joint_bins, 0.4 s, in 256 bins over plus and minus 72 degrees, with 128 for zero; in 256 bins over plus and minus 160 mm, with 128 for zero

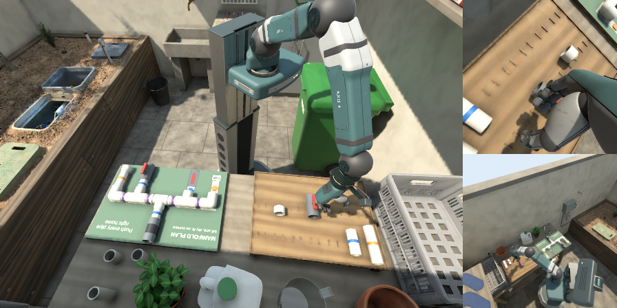R joints 22 52 91 38 119, 594 -187 1048, 47 38 -80, -62 -50 -60, 41, tips 15 19 124, 24 75 125, 6 74 125. Torso joints 877. Base. Camera 584 -638 1732, -46 40 -79, 67 74 -2

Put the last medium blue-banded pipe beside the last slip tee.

123 144 99 141 130 92 128 130 128 128 127 128 128 127 128 128 128 128 128
